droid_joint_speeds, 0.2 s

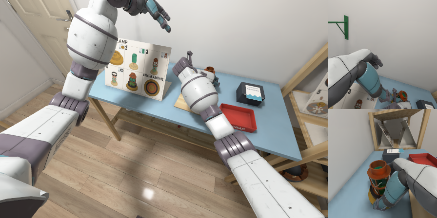R joints 76 -1 -43 68 -25 -109 136, 916 -62 45, 60 -15 -79, -17 -98 5, 96, tips 21 0 153, 33 116 155, 9 116 155. L joints 77 33 -15 104 52 -80 65, 850 195 372, 23 -73 -64, -95 -31 0, 99, tips 21 2 153, 30 -118 155, 6 -118 154. Torso joints 423. Base. Camera 214 21 569, 60 18 -78, 28 -96 0

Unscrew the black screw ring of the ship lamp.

[0.00, 0.00, 0.00, 0.01, 0.00, 0.00, 0.00, 0.24, -0.002, 0.028, 0.000, 0.000, -0.015, 0.000, 0.000, -0.018, 0.000, 0.00, 0.00, 0.00, 0.00, 0.00, 0.00, 0.00, 0.17, 0.000, 0.000, 0.000, 0.000, 0.000, 0.000, 0.000, 0.000, 0.000, 0.000, 0.000, 0.000, 0.00]
